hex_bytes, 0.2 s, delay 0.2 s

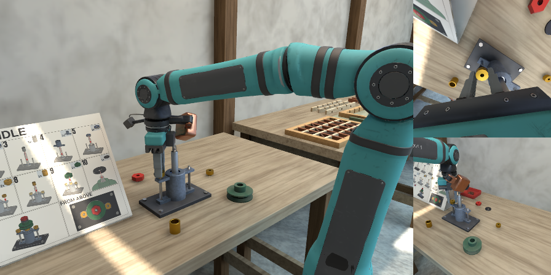R -131 377 871, 0 100 0, 7 0 100, 26. Base. Camera 489, 0 31 95, 100 0 0

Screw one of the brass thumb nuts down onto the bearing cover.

7FA80C801800800800A92800800800
